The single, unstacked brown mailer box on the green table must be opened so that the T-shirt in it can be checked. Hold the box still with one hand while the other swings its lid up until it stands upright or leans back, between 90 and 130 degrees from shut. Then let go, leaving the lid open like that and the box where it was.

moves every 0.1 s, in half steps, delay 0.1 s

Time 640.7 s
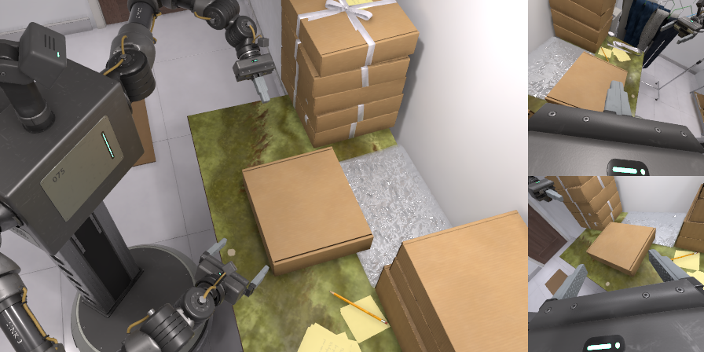C556 R484785387546545577583510445110e400770303 L497781504532544416410487458000e413737581

Le515432497
Le517430496
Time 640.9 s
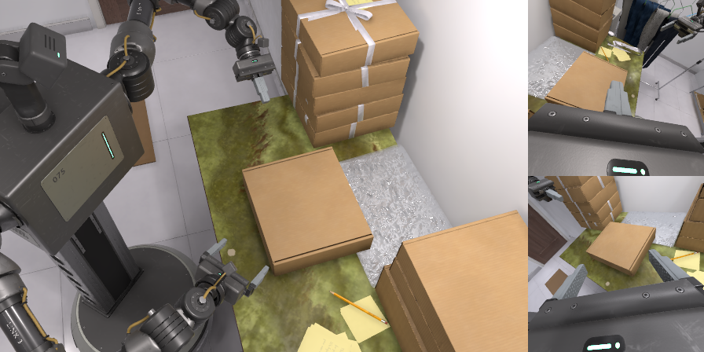C556 R484785387546545577583510445110e400770303 L497782504532544416410487458000e414731581

Le522432493
Le527436490
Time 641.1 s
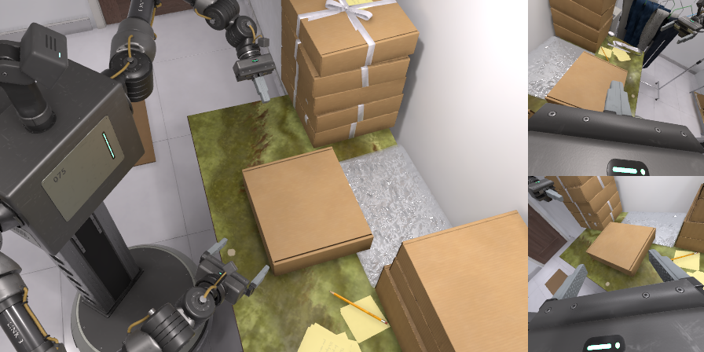C556 R484785387546545577583510445110e400770303 L497782504532544416410487458000e416724580

Le528440488
Le530442487
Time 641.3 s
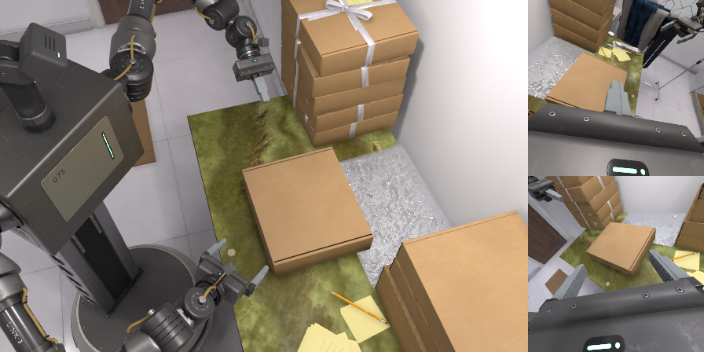C556 R484785387546545577583510445110e400770303 L497781504532544416410487458000e419718579

Le530444485
R500498500 Le533444483
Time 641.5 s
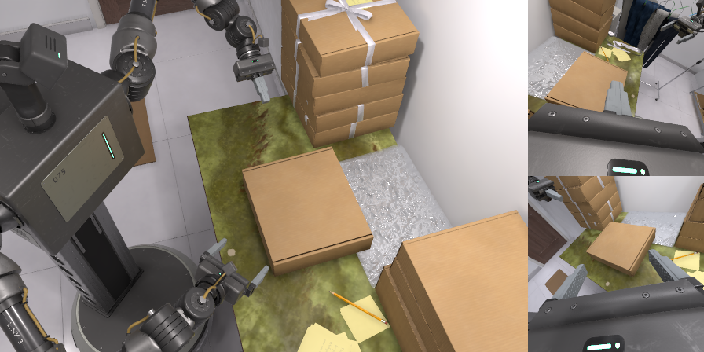C556 R484785387546545577583510445110e400770303 L497782504532544416410487458000e422713578

Le538450480
L500498500e540450479
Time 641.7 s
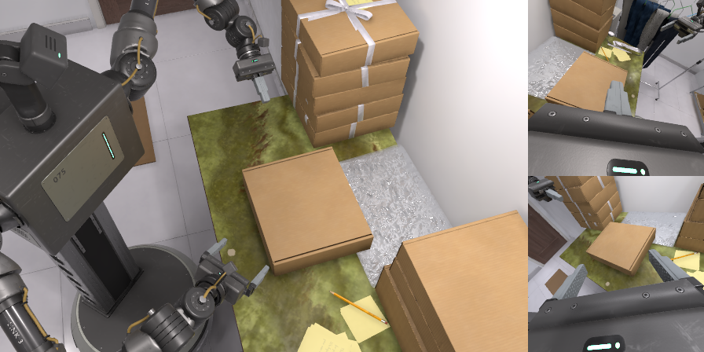C556 R484785387546545577583510445110e401770303 L497781504532544416410487458000e425708576

Le542454477
Le545458476
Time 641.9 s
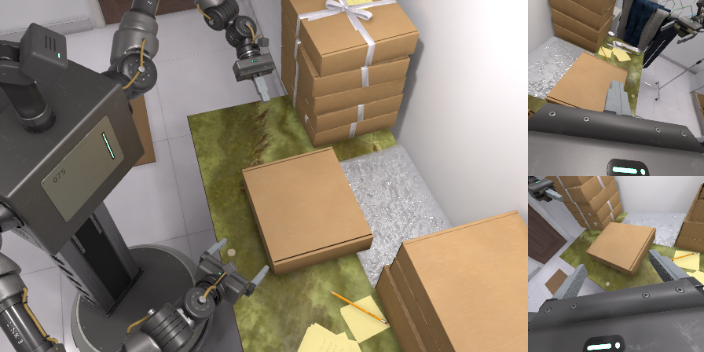C556 R484785387546545577583510445110e401770303 L497781504532544416410487458000e429703574

Le545462474
Le548464472
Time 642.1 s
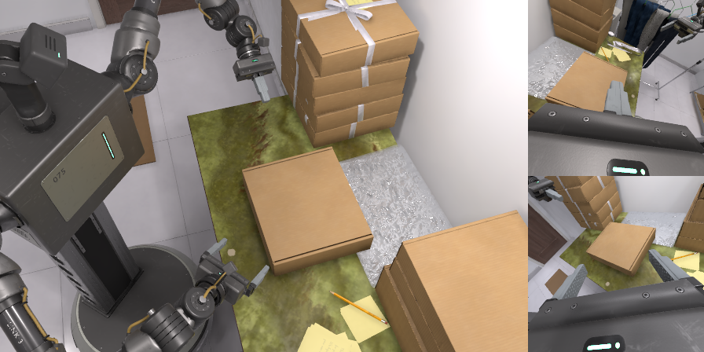C556 R484785387546545577583510445110e401770303 L497781504532544416410487458000e431701573

Le550468471
Le551470469
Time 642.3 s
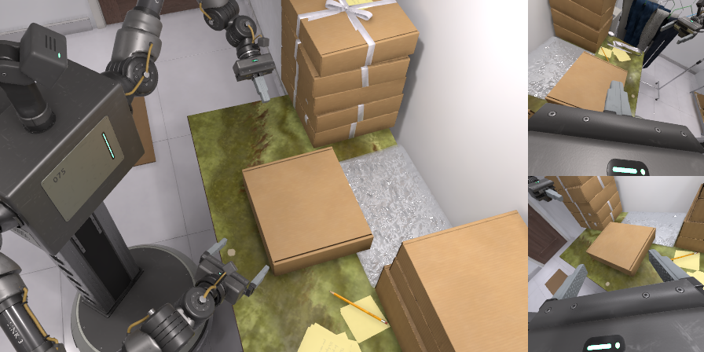C556 R484785387546545577583510445110e401770303 L497781504532544416410487458000e438696569

Le553474467
Le553478467
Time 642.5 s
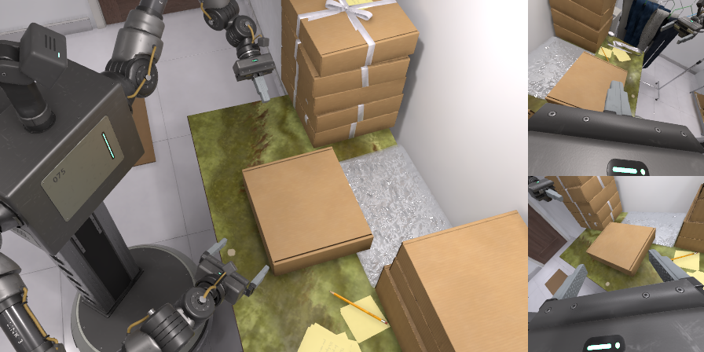C556 R484785387546545577583510445110e401770303 L497781504532544416410487458000e443693565

R502502500500502500500 L498504500e555484468
R517526506497508503500 L497540505504502499500e551514484
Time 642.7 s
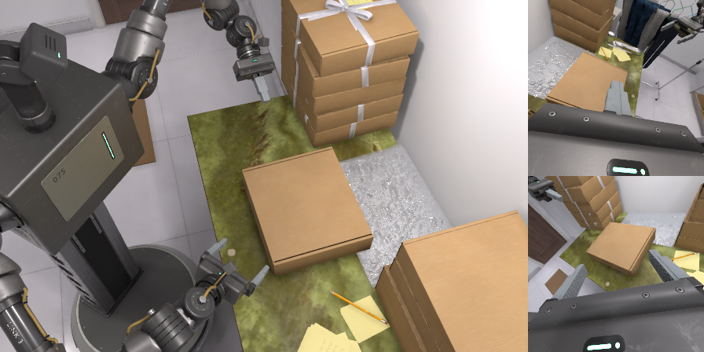C556 R484785387547545576582510444110e400770303 L497782504532544416410487458000e448691562

R534556514496516509500 L493582513508504500500e547550503
R549576520493522513500 L488612516513506499500
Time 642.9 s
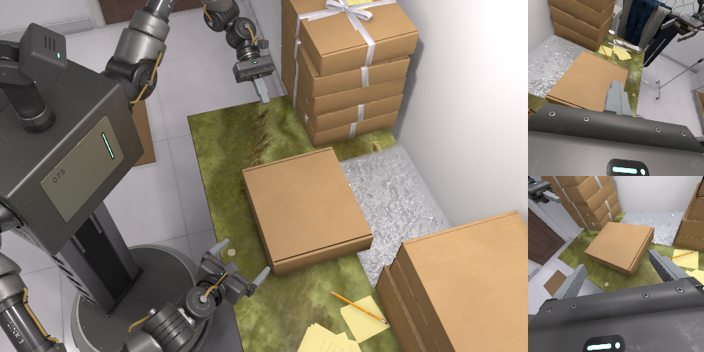C556 R487790387549547574580511441110e402772305 L496788505531546417410488459000e453695562

R553580521493524513500 L482620516515504499500
R551578520491524512500 L474618512515504499500
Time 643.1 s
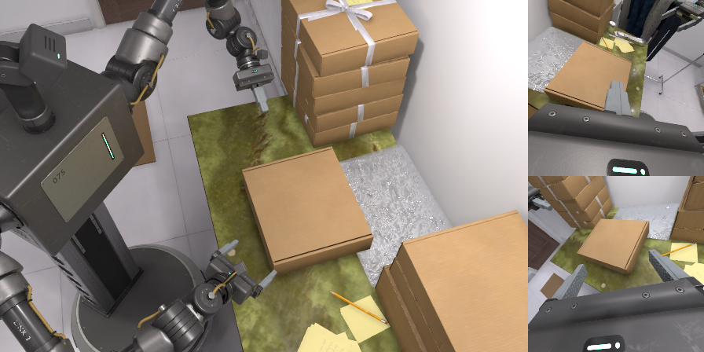C556 R492797390552551569574513434110e405774309 L495800506530550419409490460000e457703564

R547580517491524512500 L467616509514504501500
R548580516491524512500 L462614503514506501500
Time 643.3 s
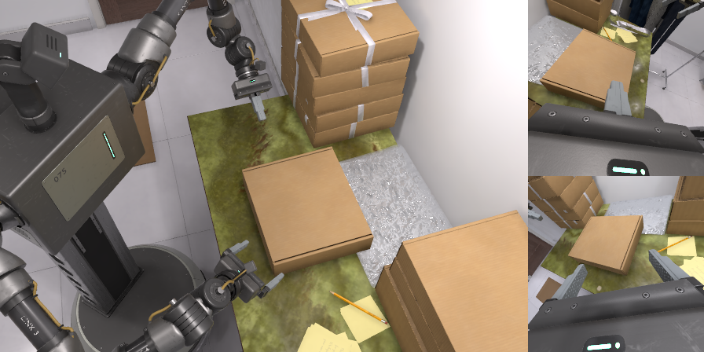C556 R497805392555555563569514429110e408777313 L492811507529553421408492461000e459711566

R550580516493524513500 L459614500514506501500
R551580518493522511500 L457612498515504499500
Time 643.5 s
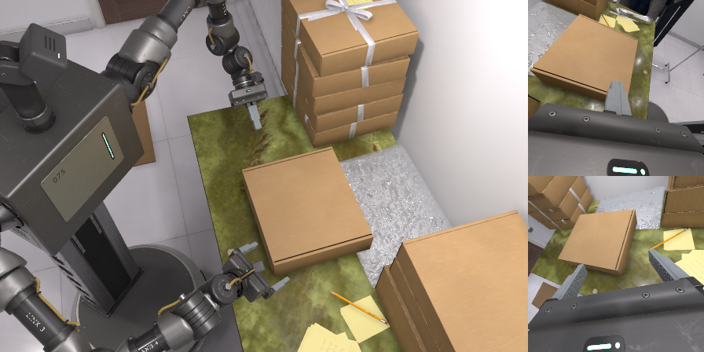C556 R501813393557559558562515423110e411779318 L488822507527557422407493463000e461719567

R551580518493522511500 L456612496515504499500
R547580517491522510500 L455610491515504499500
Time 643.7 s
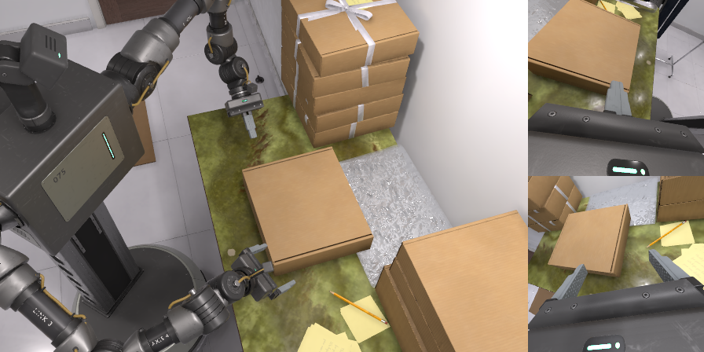C556 R506820395558562552557515419110e414781324 L484833507527560425407495464000e462727567

R548580516493522511500 L454608485514506501500
R548580516493520511500 L458608480514506501500
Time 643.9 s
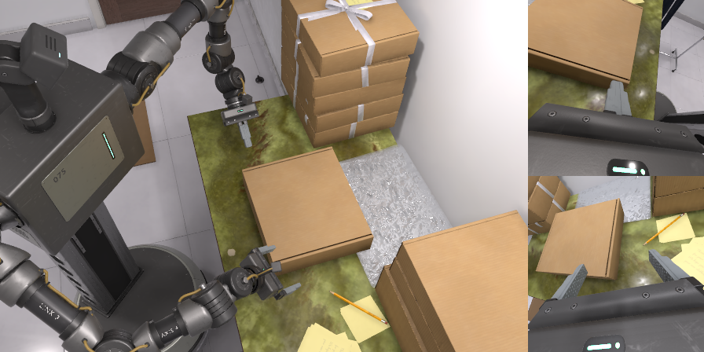C556 R511828397560565547550515415110e417783330 L480843506525563427406497465000e462736568

R546580515494518509500 L461608474514504501500
R538570513495512505500 L469594476513504499500
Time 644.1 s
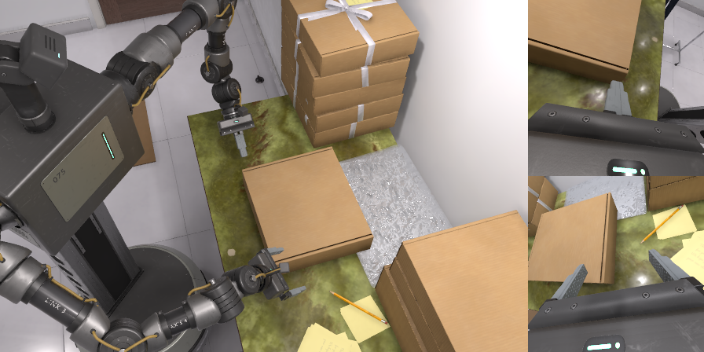C556 R515836398560568542545515412110e420784337 L476853503524566429406498467000e461746567

R531558509 L477578478510504500500
R522542503 L483556484508502500500
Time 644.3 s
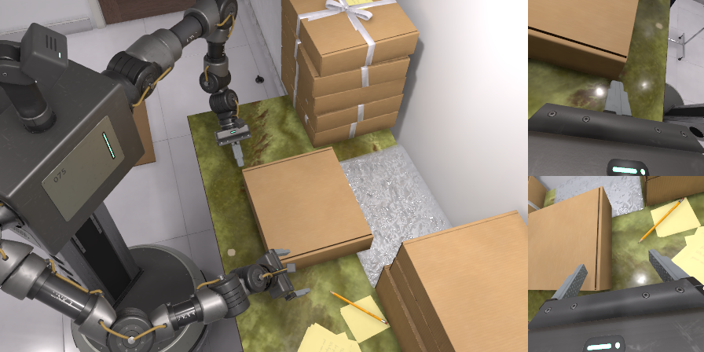C556 R519842400560569540542515411110e422785342 L474862501523569431405499468000e461753567

R516530502 L491540486506502499500
L496522493
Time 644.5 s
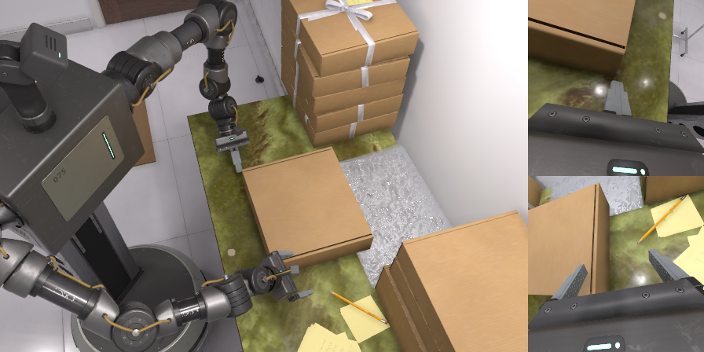C556 R520845400560569540542515411110e423786345 L472866500522570432405500468000e460757566

R504506501 L500508498502500500500
R500500500
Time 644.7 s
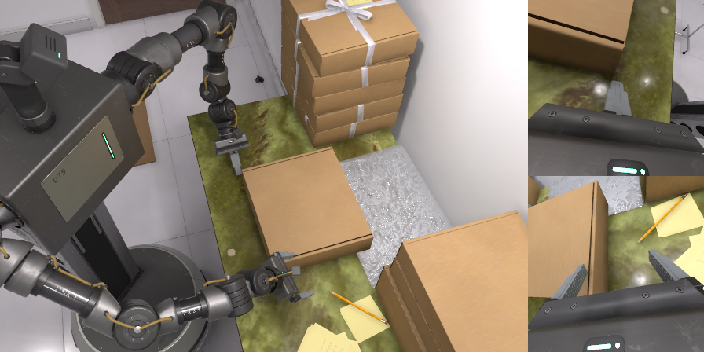C556 R521846400560569540542514410110e423786346 L472867499522571433405500469000e460758566

hold
hold
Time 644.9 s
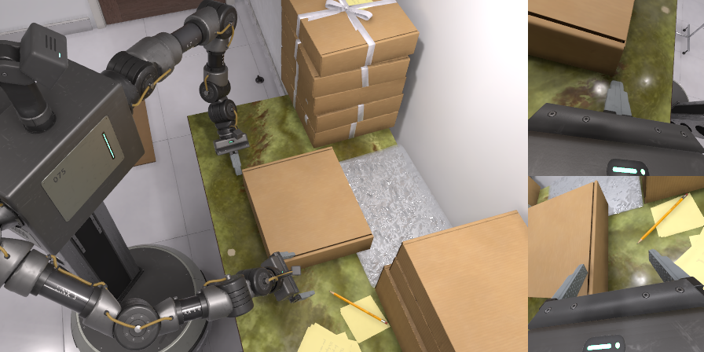C556 R521846400560569540542514410110e423786346 L472867500522571433405500468000e460758566

hold
R500502500
R500516498500502500500
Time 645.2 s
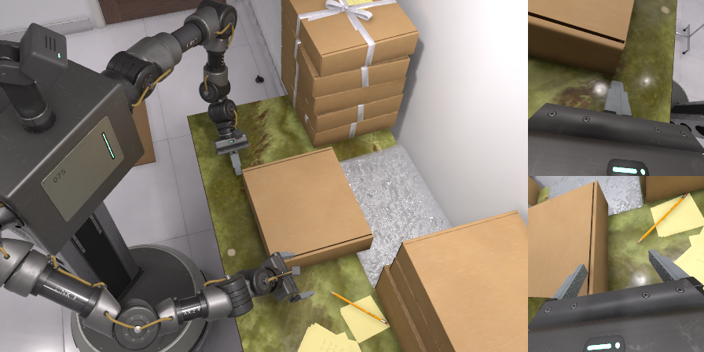C556 R521846400561569540542514410110e423786346 L472867499522571433405500468000e460758566

R500532498
R500540498
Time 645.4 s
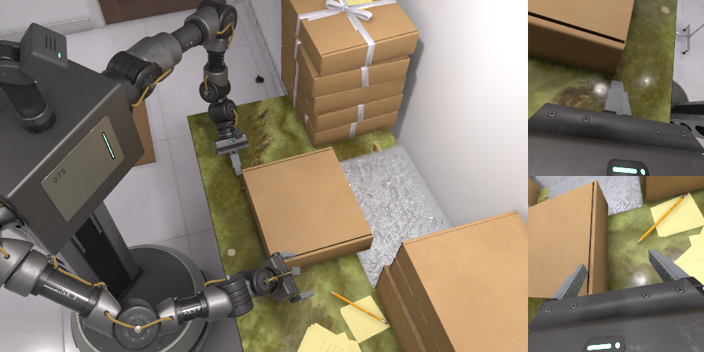C556 R521848400561569539541514410110e423787347 L472867499522571433405500468000e460758566

R500538500
R500534500
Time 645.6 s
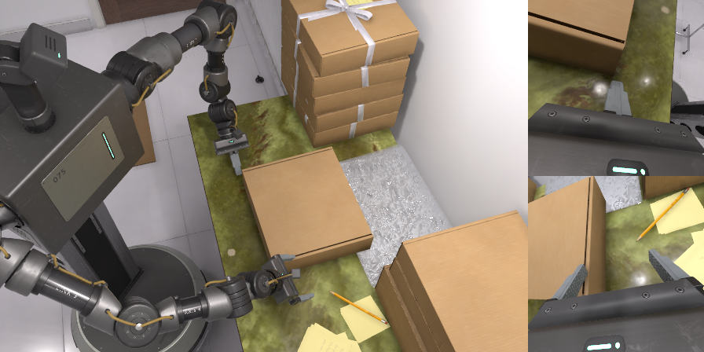C556 R521852400561569539541515410110e423788349 L472867499522571433405500468000e460758566

R498532500500500502500
R499532498
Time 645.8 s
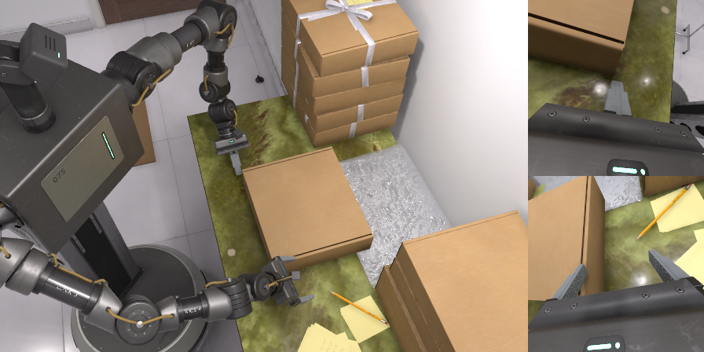C556 R521853400561568541541516410110e423788350 L472867499522571433405500468000e460758566

R499530498 L502502499
hold
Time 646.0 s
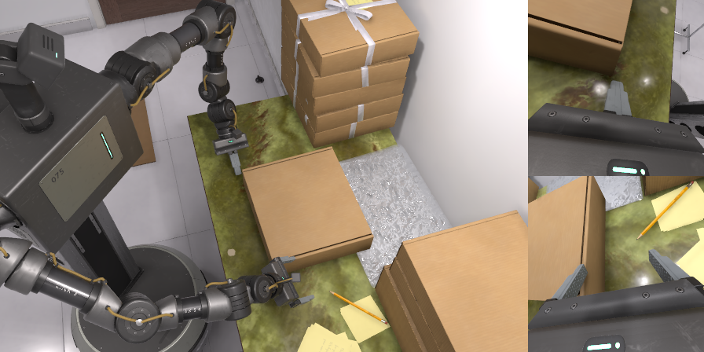C556 R521853400561567542541518411110e423788350 L472867499522571433405500468000e460758566

R499528498
hold
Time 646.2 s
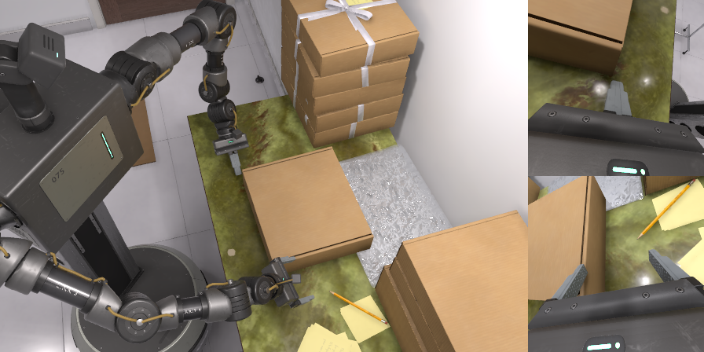C556 R521853400561567543541519411110e423788350 L472867499522571433405500468000e460758566

hold
R499526498
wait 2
L506506493
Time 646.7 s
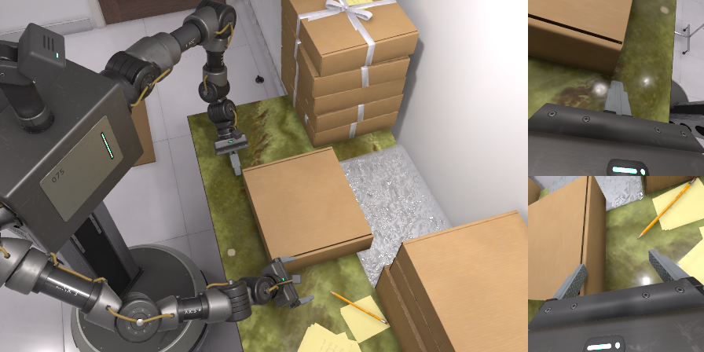C556 R521853400561567543541520411110e423788350 L472867499522571433405500468000e460758566

L508510485
L509512481
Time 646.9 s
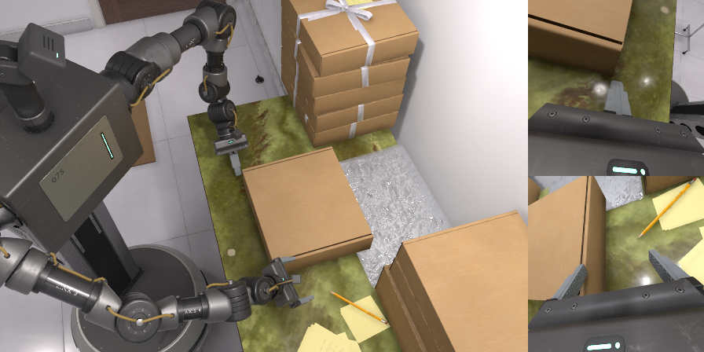C556 R521853400561567543541520411110e423788350 L472868498522571433405500468000e460759565

L508510485
hold
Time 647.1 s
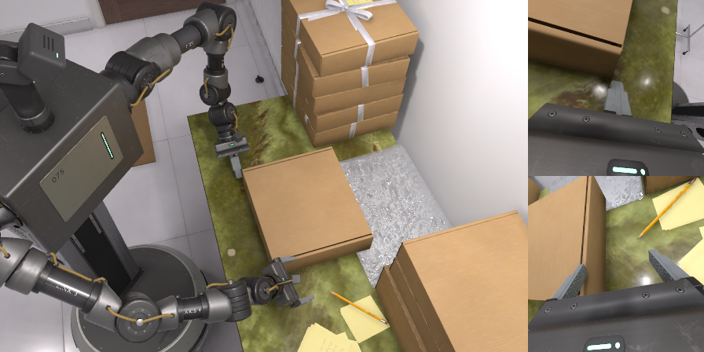C556 R521853400561567543541520411110e423788350 L473869497522571433405500468000e460760565

L505504497
hold
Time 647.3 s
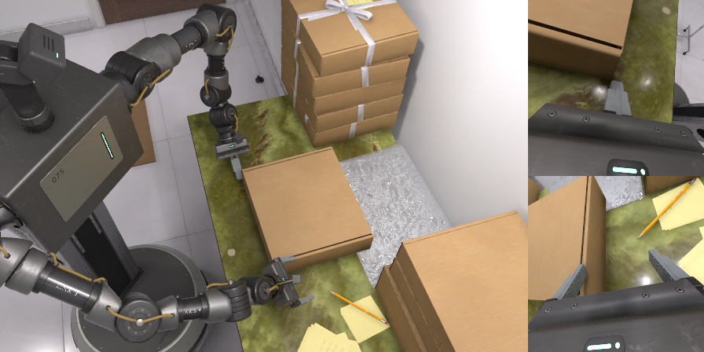C556 R521853400561567543541520411110e423788350 L473869496522571433405500468000e460761565

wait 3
L504502499
hold
hold
L504502501
hold
hold
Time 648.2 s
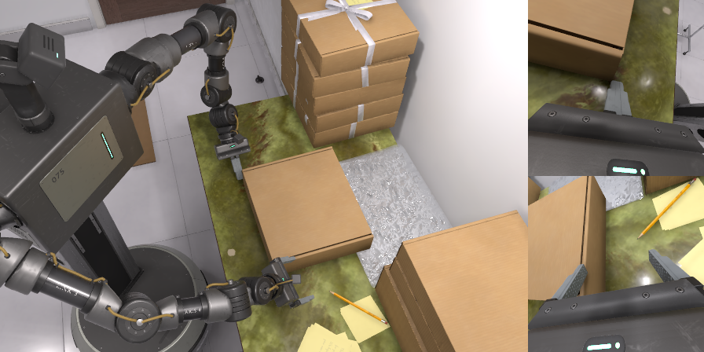C556 R521853400561567543541520411110e423788350 L473869496522571433405500468000e460761565

L502502499
L501502496
L502502492
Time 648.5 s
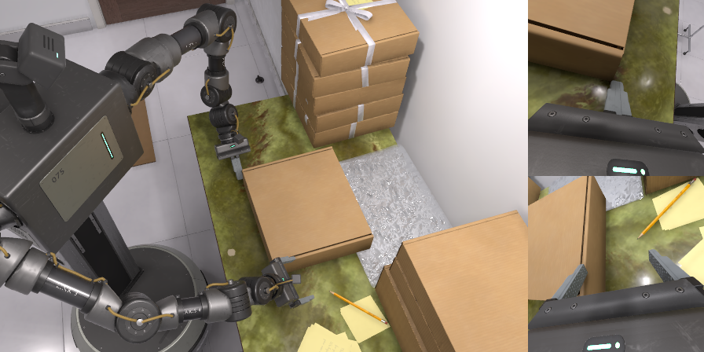C556 R521853400561567543541520411110e423788350 L473869496522571433405500468000e460761565

L504502491
L506502491
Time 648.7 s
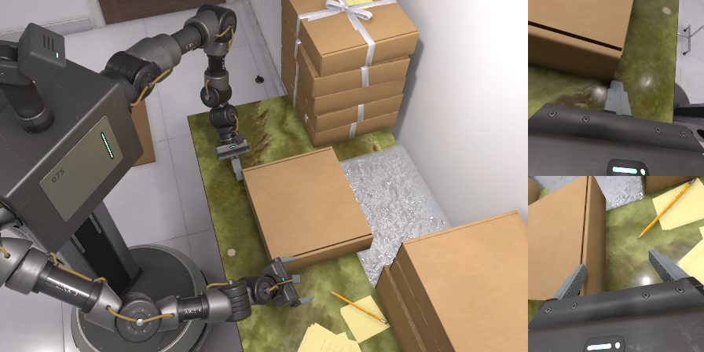C556 R521853400561567543541520411110e423788350 L473869495522571433405500468000e461761564

L506502491
L504500491
